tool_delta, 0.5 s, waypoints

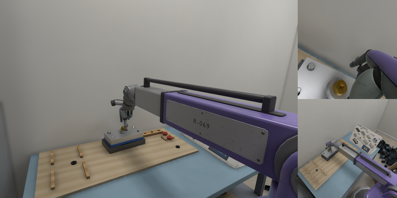R -124 343 847, 0 100 0, -35 0 94, 65, tips 15 -10 122, 16 103 119, 6 36 87, -8 31 78, -18 32 70. Base. Camera 473, 1 23 97, 100 -4 0

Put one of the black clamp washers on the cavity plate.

R409461515500500502478t500517496i499485501m501500499r500500500l500500501
